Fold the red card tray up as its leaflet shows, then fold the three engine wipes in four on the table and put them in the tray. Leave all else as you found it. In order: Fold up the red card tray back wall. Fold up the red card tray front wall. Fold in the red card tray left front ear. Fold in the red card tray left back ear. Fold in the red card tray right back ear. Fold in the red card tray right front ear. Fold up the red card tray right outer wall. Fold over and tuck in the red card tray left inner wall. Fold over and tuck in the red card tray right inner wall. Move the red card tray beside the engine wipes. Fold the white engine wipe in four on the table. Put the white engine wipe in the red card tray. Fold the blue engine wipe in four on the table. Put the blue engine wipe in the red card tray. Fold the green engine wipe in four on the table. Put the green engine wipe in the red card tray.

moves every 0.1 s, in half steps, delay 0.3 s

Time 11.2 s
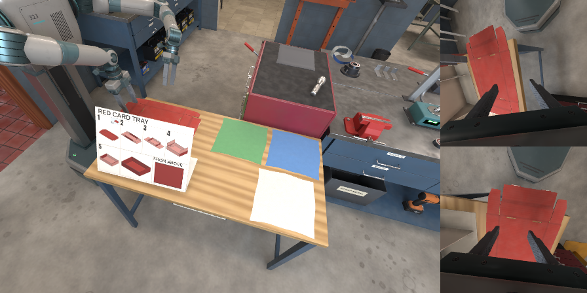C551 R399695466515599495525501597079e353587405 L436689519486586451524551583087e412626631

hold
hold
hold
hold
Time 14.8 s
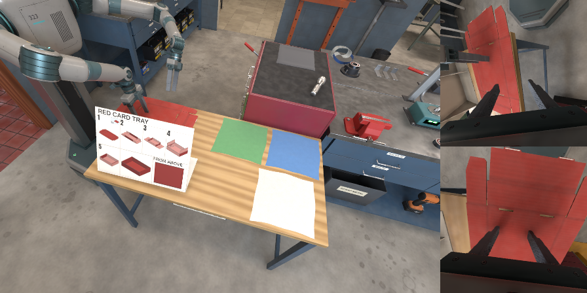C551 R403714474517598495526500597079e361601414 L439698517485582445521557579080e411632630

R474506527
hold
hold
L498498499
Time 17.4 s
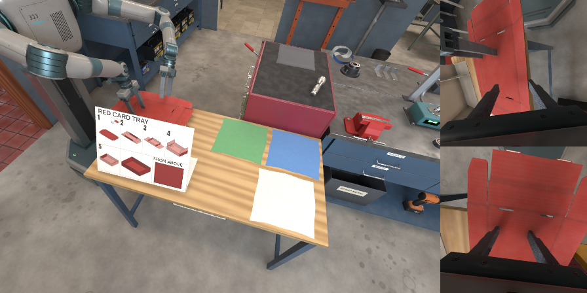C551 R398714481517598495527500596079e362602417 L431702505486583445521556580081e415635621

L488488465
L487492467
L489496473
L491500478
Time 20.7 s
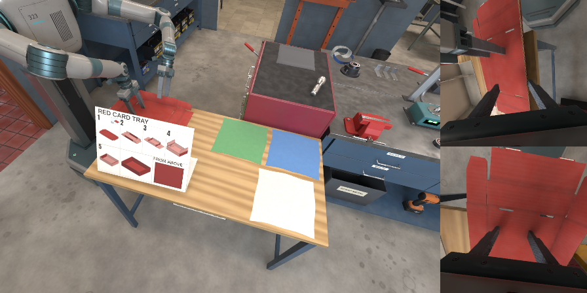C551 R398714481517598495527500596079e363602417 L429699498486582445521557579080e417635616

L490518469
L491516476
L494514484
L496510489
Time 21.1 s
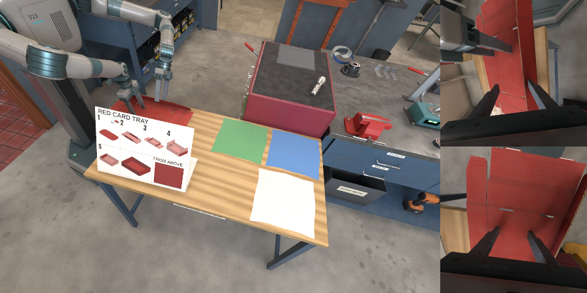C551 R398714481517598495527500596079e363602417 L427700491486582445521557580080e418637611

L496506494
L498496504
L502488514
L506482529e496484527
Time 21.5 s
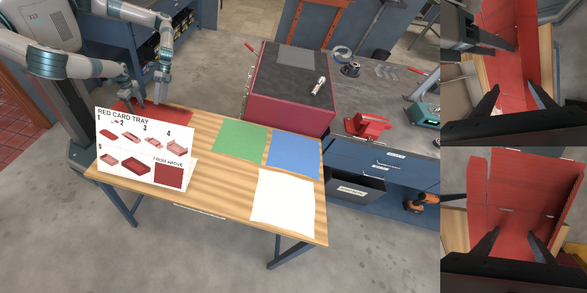C551 R398714481517598495527500596079e363602417 L427701489486582445521557580080e419638609

L508482539
L509488542
L507496541
L507502537
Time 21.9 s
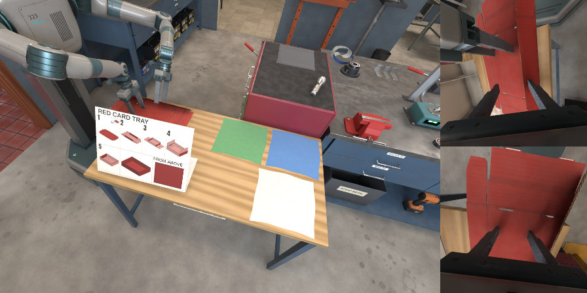C551 R398714481517598495527500596079e363602417 L427699492485582445521557579080e418636613

L505506531
L504504520
hold
hold
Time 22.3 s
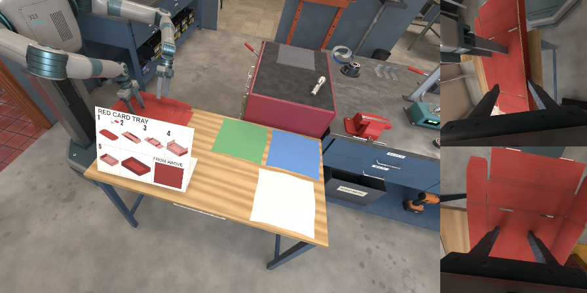C551 R398714481517598495527500596079e363602417 L429699499485582444521557579080e416635619

hold
hold
hold
L518500495
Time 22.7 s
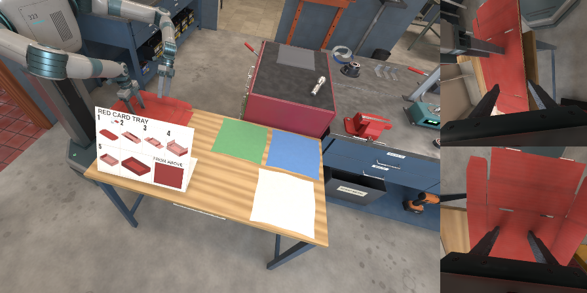C551 R398714481517598495527500596079e363602417 L430700501485582444521558579080e415635620

L536500490
L550498484
L548496478
L531492471
L509492462503500499500
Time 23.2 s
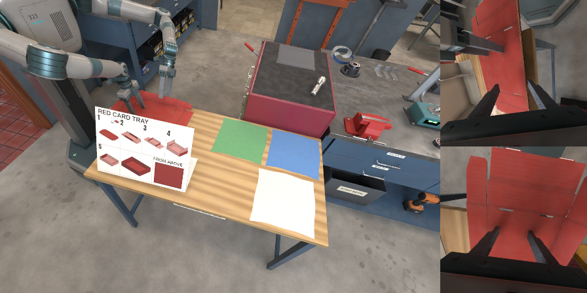C551 R398714481517598495527500596079e363602417 L433700500485582444521558579080e416635617

L493498455512500497500
L485508451523500493500e530482421
L484518448529500489500
L485526453531500490500
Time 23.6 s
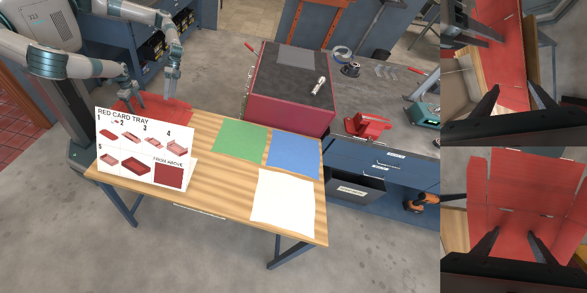C551 R398714481517598495527500596079e363602417 L439699496485582445521557580080e419635611

L488530459531500490500
L489530466528498493500
L492530474521500492500
L493528481516500494500
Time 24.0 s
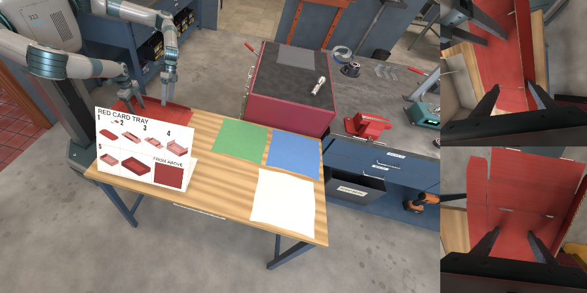C551 R398714481517598495527500596079e363602417 L437702488489591460524541588080e424632595

L494526484511500496500
L493526486
hold
L494520489
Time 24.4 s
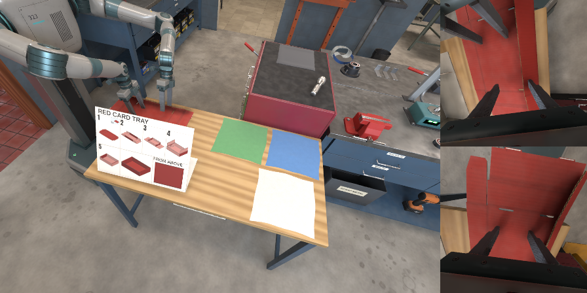C551 R398714481517598495527500596079e363602417 L436705485493596474525527593081e425631585

hold
hold
L495504496488500503500
L497492501480500504500
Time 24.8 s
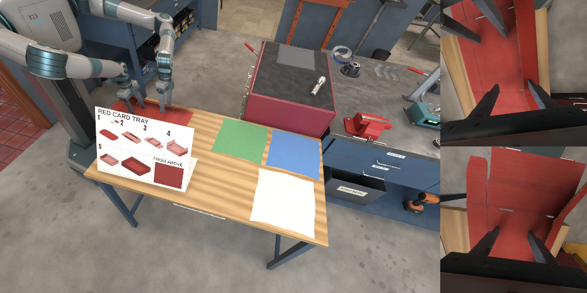C551 R398714481517598495527500596079e363602417 L436706484494597477525523594081e426630583

L499480511472500507500
L502470519468500507500
L504466529465500508500
L505468536465500508500
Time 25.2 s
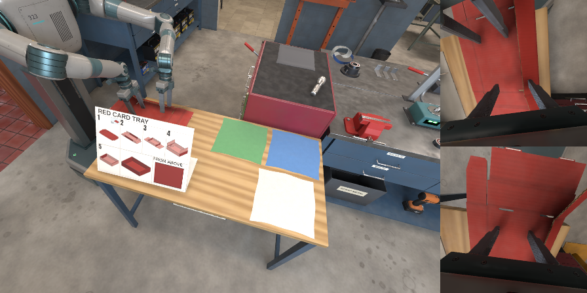C551 R398714481517598495527500596079e363602417 L436706485493596473524528593080e425632588

L507474541465500508500
L509480546467500509500
L509490546478500505500
L509500542488500503500e481502549
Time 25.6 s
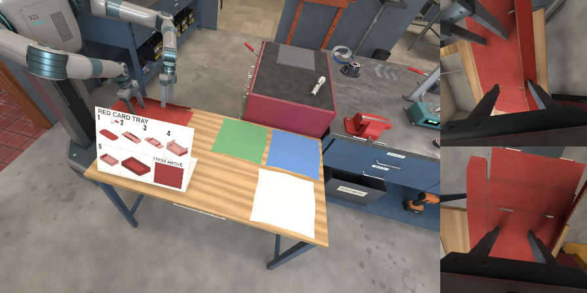C551 R398714481517598495527500596079e363602417 L437700490488589455523546586080e422634604

L507504528
hold
hold
hold
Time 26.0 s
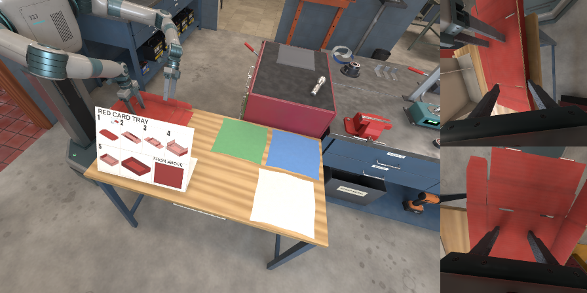C551 R398714481517598495527500596079e363602417 L439699497486582444521557579080e418635614

hold
R488486501 L493474506503500499500
R483462499503498499500 L489452508507500499500
R474446490510496498500 L482448500515500496500
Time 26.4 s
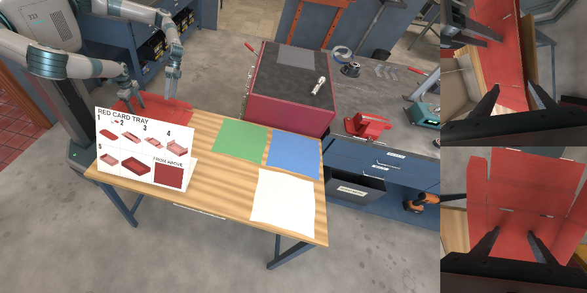C551 R398714481517598495527500596079e363602417 L439700499485582444521558579080e418635615

R466444479516496494500 L475464488523502493500
R462462469522496495500 L472486476528502491500
R462478462525496494500 L475500468530500492500
R465490461528496493500 L478506467532500493500
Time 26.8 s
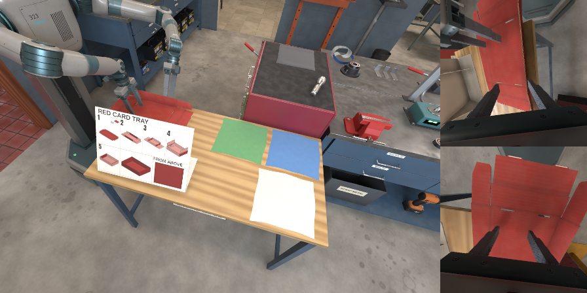C551 R394707480518598500525496597079e359597411 L437693499487586450522552583080e420630613

R463492465528494493500 L479508470530500492500
R463492465526494492500 L477506469531500490500
R464492463526496492500e411510421 L476506471531500490500
R464494463526496492500e409512426 L475504468531500490500
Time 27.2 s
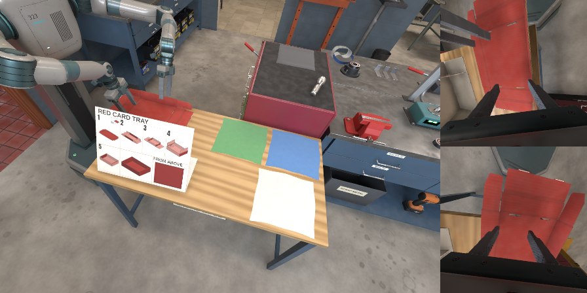C551 R388704474522596515522480595079e345599394 L433693494491594467524535591080e424626600

R464492463528496493500 L474508470530500492500
R464492463527496495500 L475514468530500492500
R464494463527496495500 L473524472530500492500
R463496465526494492500e405518449 L475542477523500493500e497504412
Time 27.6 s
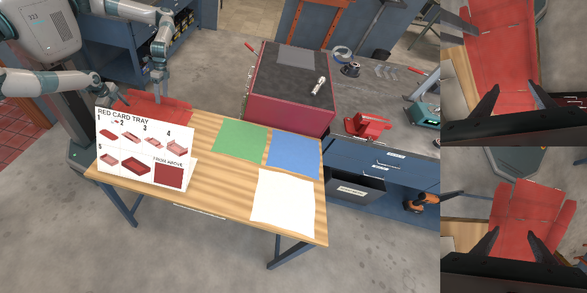C551 R382703467526592530518465592079e329601381 L430695488496599484526516595080e427623584

R465504466526494492500e406532456 L476560484516500494500
R472522476520496494500e427542468 L481574493
R482538487515498496500e455552483 L482574496
R491534496e477540492 L491552500
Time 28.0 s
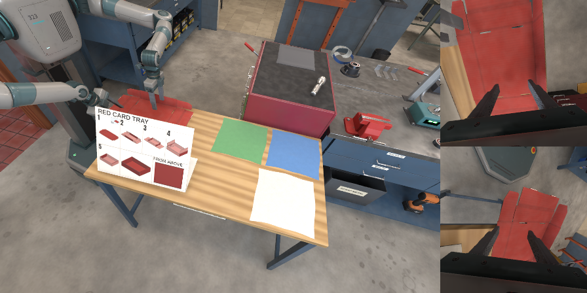C551 R376703461528585545513450585079e312604372 L426701484500600499526501597080e427623569

R496522500 L495528502
hold
hold
hold
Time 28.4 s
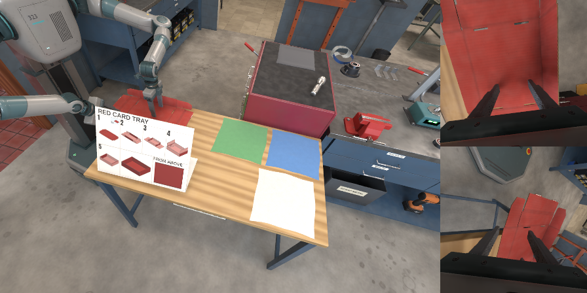C551 R374708459529581551512444582079e306611369 L424711483500600501526499597080e426629567

R498498504
hold
hold
L500500504
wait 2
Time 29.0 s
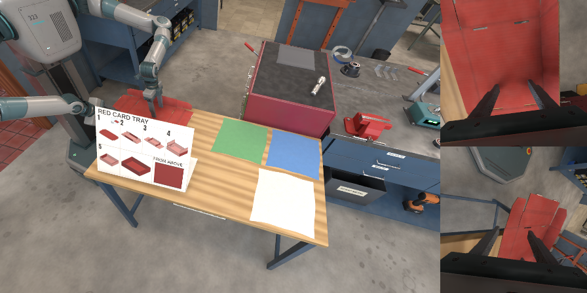C551 R374708459529581551512444582079e306611369 L423711483500600500526500597080e426629567

hold
R500506509 L499508502
R504516515502500501500 L497516501499500502500
R506522520 L497522501
R508522521 L499518502
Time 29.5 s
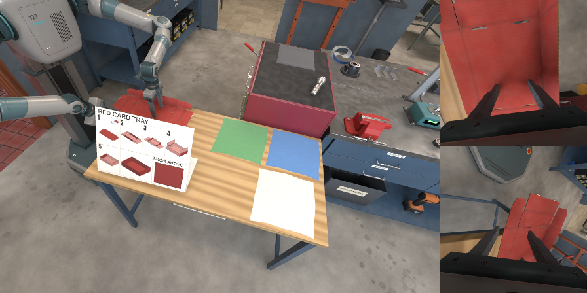C551 R374708459529581551512444582079e306611369 L424712483500600500526500597080e425629567

R509514524 L499512502
R509504524
R506488516
R504476511
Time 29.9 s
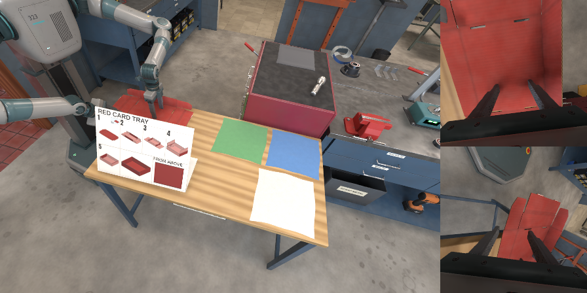C551 R375712462528581552512443582079e309615371 L424714483500600500526500597080e425631567

R503466508
R503460512501498498500
R505456518
R504456524e514474504 L499510502
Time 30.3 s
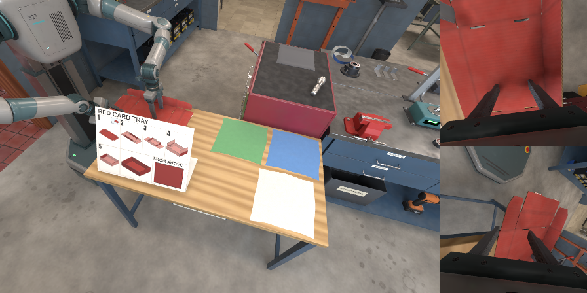C551 R376710464528581552512444582079e311614371 L424714483500600500526500597080e425631567

R508458530
R510462536
R510468540
R511474543
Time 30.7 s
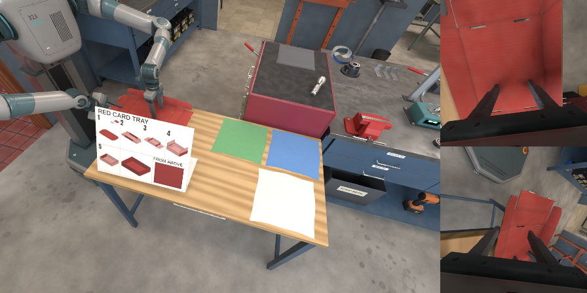C551 R377704466528581552512443582080e312610372 L424714483500600500526500597080e425631567

R512480545
R511488547
R512496545
R511502543
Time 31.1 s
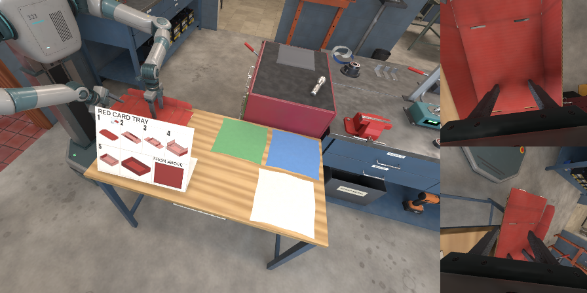C551 R378700472528581551512444582080e317610374 L424714484500600500527500596080e425631567

R510508540
R507512537
R506516529
R502514523
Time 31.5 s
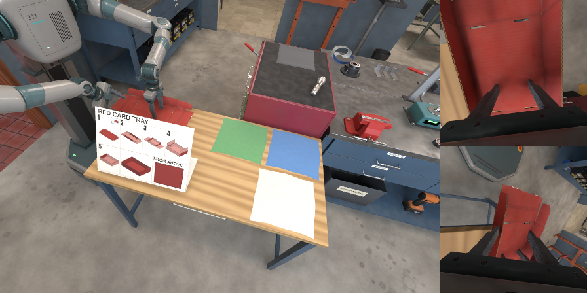C551 R380699478528581551512444582079e322613377 L424714484500600500527500596080e425631567

R501512516
R500510513
hold
hold
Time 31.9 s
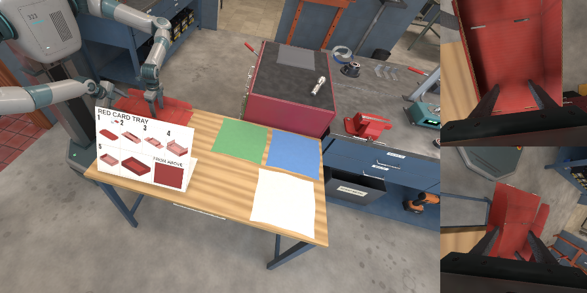C551 R381701482529581551511444582079e324616379 L424714484500600500527500596080e425631567

hold
R499504506
R497498501
R494492493e494484495
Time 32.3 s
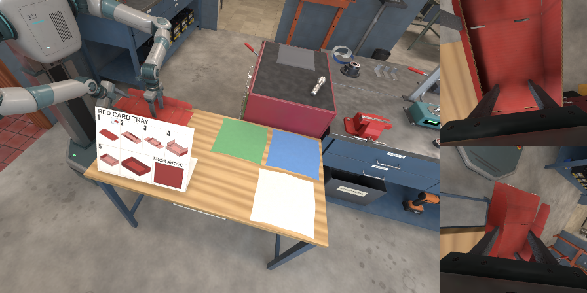C551 R381702483529581551511444582079e325616379 L424714484500600500527500596080e425631567

R491484481e482476487
R489482471e474470481
R487486463
R486492458
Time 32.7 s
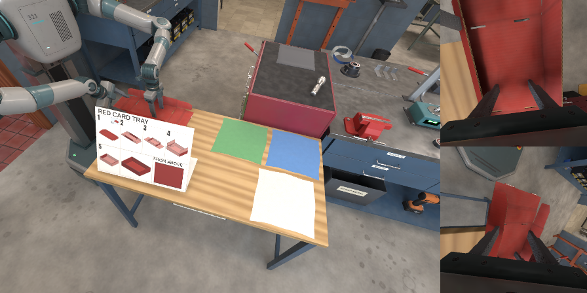C551 R381701482529581551511444582079e324614378 L424714484500600500527500596080e425631567

R488498459
R489504462
R494506475
hold
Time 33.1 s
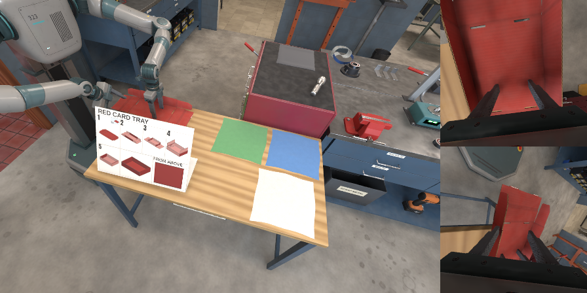C551 R379699475529580552511443582079e317610374 L424714484500600500527500596080e425631567

hold
R497500501
hold
hold
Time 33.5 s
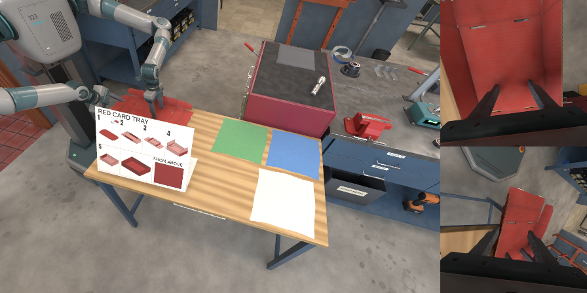C551 R378699471529580552511443581079e315610373 L424714484500600500527500596080e425631567

hold
hold
R500500504
hold
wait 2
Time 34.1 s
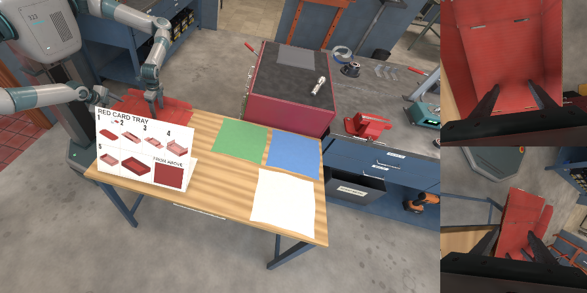C551 R378700471529580552511443581079e315610373 L424714484500600500527500596080e425631567

R482496491490502506474
R464492483480504510460
R451488477473506516460
R446486474470506517460
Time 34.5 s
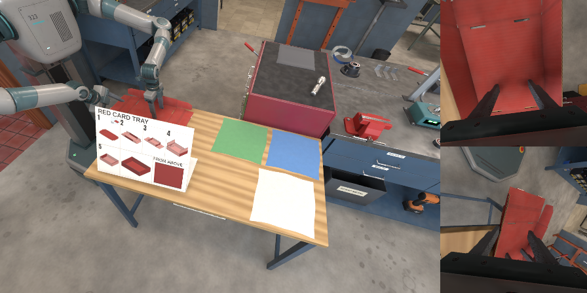C551 R377700471528581551512444582074e315610373 L424714484500600500527500596080e425631567

R447486473470506517466e524456514
R448492474471506515500e528456515
R458520480480504510500e523490513
R468552492
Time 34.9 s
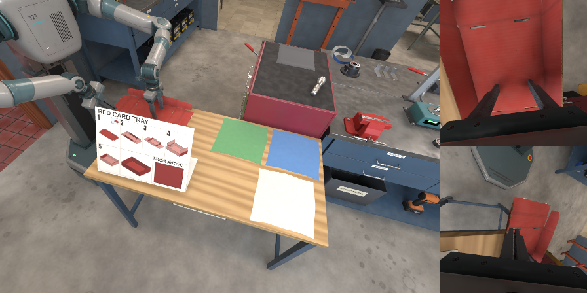C551 R369698467522591536519460590000e317604374 L424714483500600500527500596080e425631567

R476576500
R481578507
R487550523
R496516542
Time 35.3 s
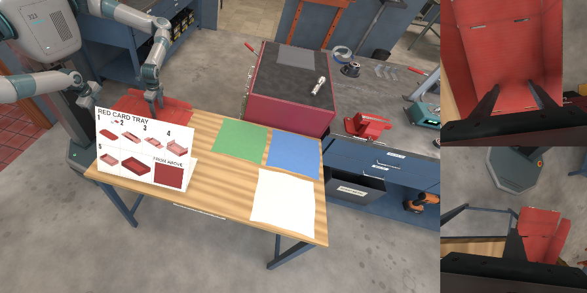C551 R363704464518594528523469592000e319606375 L424714483500600500527500596080e425631567

R507490556
R518480559e563498541
R533478557
R544480552498500499500
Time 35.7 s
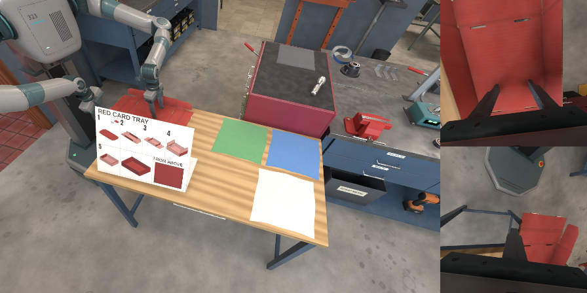C551 R362710470518594527523469592000e324613378 L424714483500600500527500596080e425631567

R556482542498500495500
R562484532496500489500
R565488517497500483500
R561490507496500480500
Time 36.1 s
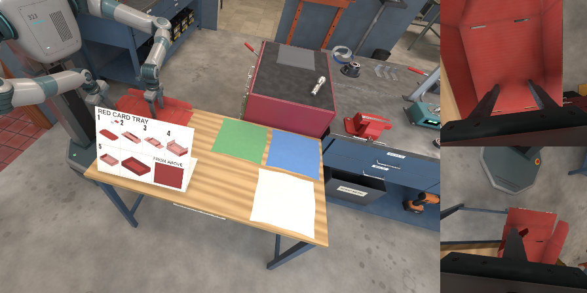C551 R369706479519595527523470593000e335611385 L424714483500600500527500596080e425631567

R556494498496500480500
R552498489495500482500
R546502482496500485500e498504499
R539502478495500487500e495502496
